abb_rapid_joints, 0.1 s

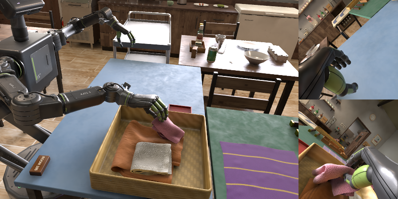R joints 91 42 -94 88 12 -54 82, 713 -238 122, 65 -14 -75, 75 -4 66, 6, tips 13 39 123, 21 59 125, 4 61 126, -13 55 122, -28 56 109. L joints 95 91 -68 117 86 -68 20, 433 396 179, 20 -2 -98, -97 13 -20, 51, tips 15 -14 124, 21 -79 125, 4 -80 125, -13 -81 121, -28 -83 109. Torso joints 242. Base. Camera 741 -1005 667, -9 85 -52, 99 13 5
T_ROB_R: MoveAbsJ [90.6,42.5,-94.4,88.4,11.9,-53.6,81.8], vmax, fine, tool0;
T_ROB_R: g_MoveTo 6.2;
T_ROB_R: Set_thumb [12.9,38.8,122.8];
T_ROB_R: Set_index [21.4,59.1,125.2];
T_ROB_R: Set_middle [4.2,61.0,125.9];
T_ROB_R: Set_ring [-12.9,54.8,122.2];
T_ROB_R: Set_little [-27.6,56.5,109.3];
T_ROB_L: MoveAbsJ [94.8,91.5,-67.9,117.0,86.1,-68.1,19.9], vmax, fine, tool0;
T_ROB_L: g_MoveTo 50.8;
T_ROB_L: Set_thumb [14.6,-13.9,124.3];
T_ROB_L: Set_index [21.4,-79.5,125.0];
T_ROB_L: Set_middle [3.7,-79.8,125.3];
T_ROB_L: Set_ring [-12.6,-80.8,121.4];
T_ROB_L: Set_little [-27.8,-83.0,109.4];
Set_torso [242.2];
Set_base [0.0,0.0,0.0];

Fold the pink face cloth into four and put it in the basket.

T_ROB_R: MoveAbsJ [90.5,44.2,-94.7,91.9,15.0,-55.6,79.9], vmax, fine, tool0;
T_ROB_R: g_MoveTo 0.0;
T_ROB_R: Set_thumb [17.0,53.7,117.2];
T_ROB_R: Set_index [20.3,50.5,122.6];
T_ROB_R: Set_middle [4.4,54.5,123.1];
T_ROB_R: Set_ring [-12.8,54.1,122.0];
T_ROB_L: g_MoveTo 51.0;
T_ROB_L: Set_thumb [14.8,-14.3,124.3];
T_ROB_L: Set_index [21.3,-78.9,125.0];
T_ROB_L: Set_middle [3.8,-79.1,125.3];
T_ROB_L: Set_ring [-12.5,-81.0,121.4];
T_ROB_L: Set_little [-27.7,-82.2,109.4];
